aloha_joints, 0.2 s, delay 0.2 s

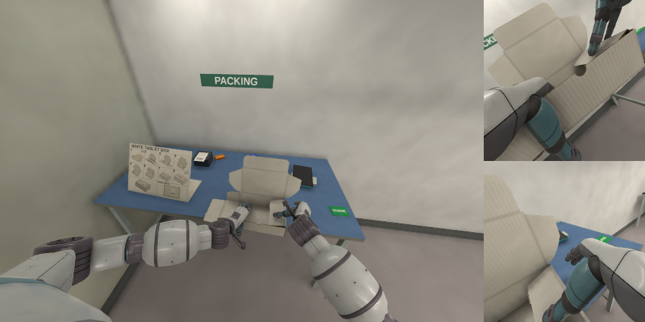R joints 30 26 -43 108 -7 -68 109, 689 -48 879, 45 49 -75, 74 -68 0, 119, tips 31 -12 151, 30 129 153, 6 131 154. L joints 37 49 -66 109 -15 -48 79, 625 160 791, 38 -5 -92, -91 13 -39, 119, tips 22 9 152, 30 -130 153, 6 -131 154. Torso joints 554. Base. Head 17 36. Camera 128 25 1551, 78 23 -58, 29 -96 0
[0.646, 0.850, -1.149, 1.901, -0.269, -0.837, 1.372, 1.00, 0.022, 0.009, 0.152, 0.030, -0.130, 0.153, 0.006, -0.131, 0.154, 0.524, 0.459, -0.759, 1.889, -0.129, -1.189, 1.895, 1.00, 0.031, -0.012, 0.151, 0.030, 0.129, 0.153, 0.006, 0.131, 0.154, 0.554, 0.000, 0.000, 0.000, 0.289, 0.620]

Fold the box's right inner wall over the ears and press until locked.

[0.670, 0.849, -1.160, 1.894, -0.202, -0.845, 1.344, 0.87, 0.022, 0.009, 0.152, 0.030, -0.128, 0.154, 0.006, -0.111, 0.156, 0.526, 0.456, -0.779, 1.872, -0.191, -1.179, 1.890, 0.90, -0.002, -0.004, 0.148, 0.030, 0.129, 0.153, 0.006, 0.131, 0.154, 0.552, 0.000, 0.000, 0.000, 0.289, 0.620]
